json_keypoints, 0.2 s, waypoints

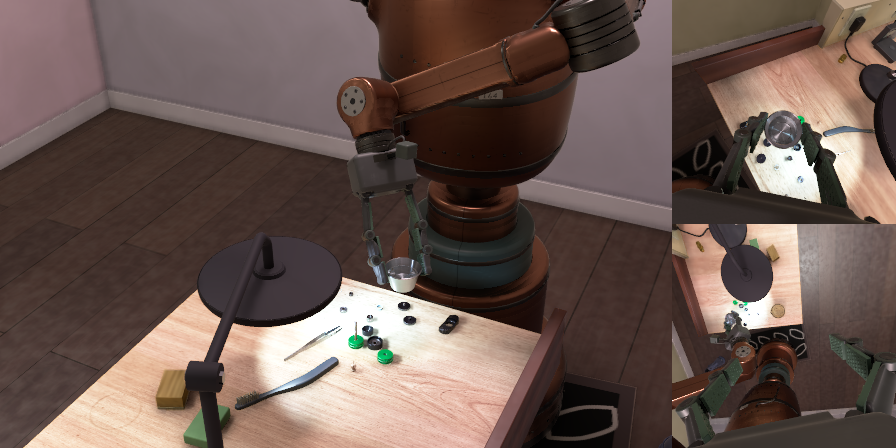R 587 -255 522, 0 0 -100, 0 -100 0, 138. L 648 1 124, 50 37 -78, 59 -81 0, 57. Camera 1690 277 883, -79 -29 -53, -33 94 -3
{"right": {"points": [587.6, -255.0, 641.9, 587.5, -175.7, 522.1, 587.2, -333.7, 521.6]}, "left": {"points": [588.3, -42.8, 218.6, 671.2, -30.1, 124.4, 625.5, 32.4, 124.5]}}

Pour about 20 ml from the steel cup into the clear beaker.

{"right": {"points": [587.2, -253.6, 642.0, 587.2, -174.5, 522.1, 586.9, -332.5, 521.9]}, "left": {"points": [562.7, -102.9, 236.6, 641.9, -88.4, 141.9, 605.5, -34.8, 141.8]}}
